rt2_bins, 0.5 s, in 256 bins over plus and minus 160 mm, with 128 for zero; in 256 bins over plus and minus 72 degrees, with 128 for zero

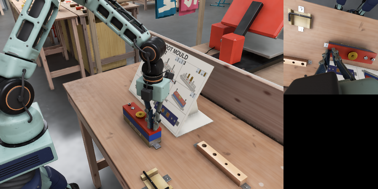R 434 -153 975, -1 0 -100, -46 89 0, 10. Base. Camera 82 -696 1506, 42 74 -53, 86 -52 -4

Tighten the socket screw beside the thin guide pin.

0 128 128 129 128 128 124 217 128 128 128
